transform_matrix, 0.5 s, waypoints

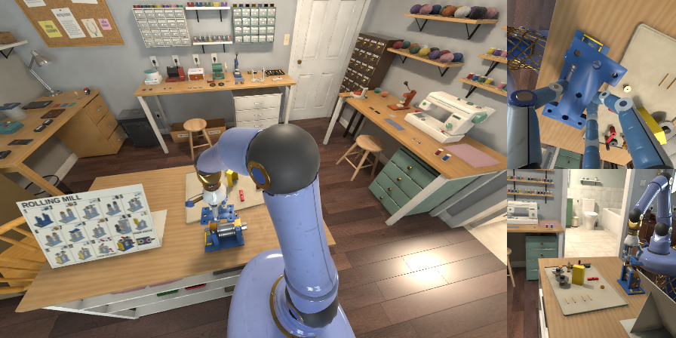R 397 215 185, -2 2 -100, 100 -5 -2, 23, tips 0 -46 146, 5 4 146, -5 4 146. Base. Camera 19 137 784, 69 -12 -72, -17 -98 0
matrix: 0.053 0.998 -0.018 0.397 0.998 -0.052 0.017 0.215 0.016 -0.019 -1.000 0.185; gripper: 0.023; thumb: 0.000 -0.046 0.146; index: 0.005 0.004 0.146; middle: -0.005 0.004 0.146
base: 0.000 0.000 0.000

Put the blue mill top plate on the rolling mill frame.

matrix: -0.006 0.999 -0.033 0.380 1.000 0.006 0.008 0.195 0.008 -0.033 -0.999 0.160; gripper: 0.031; thumb: 0.000 -0.020 0.139; index: -0.022 -0.013 0.123; middle: 0.022 -0.012 0.123
